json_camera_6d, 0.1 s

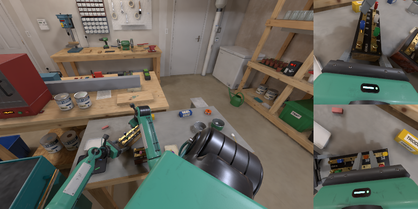R -161 147 860, -40 50 77, 61 -49 63, 23. L -221 263 806, 52 -2 85, 79 38 -48, 75. Camera 726, 0 -80 -61
{"right": {"position": [-0.161, 0.147, 0.860], "rotation": [-0.689, -0.716, 0.113, 0.607, -0.486, 0.629], "gripper": 0.023}, "left": {"position": [-0.221, 0.263, 0.806], "rotation": [0.311, -0.927, -0.211, 0.794, 0.375, -0.478], "gripper": 0.075}}

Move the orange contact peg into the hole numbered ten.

{"right": {"position": [-0.161, 0.147, 0.859], "rotation": [-0.690, -0.714, 0.115, 0.607, -0.486, 0.629], "gripper": 0.027}, "left": {"position": [-0.221, 0.263, 0.806], "rotation": [0.317, -0.924, -0.214, 0.795, 0.381, -0.472], "gripper": 0.055}}
